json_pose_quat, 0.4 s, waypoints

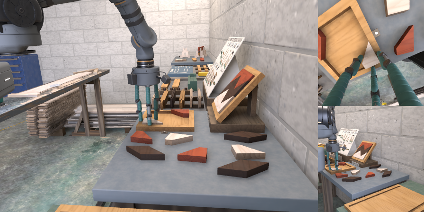R 548 296 36, 0 0 -100, -12 -99 0, 53. Base. Camera 385 -559 338, 22 93 -28, 97 -25 -4
{"arm": {"position": [0.548, 0.296, 0.036], "rotation": [0.001, 0.998, -0.061, 0.000], "gripper": 0.053}, "base": [0.000, 0.000, 0.000]}

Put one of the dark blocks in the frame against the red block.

{"arm": {"position": [0.552, 0.288, 0.060], "rotation": [0.001, 0.999, -0.037, 0.012]}}
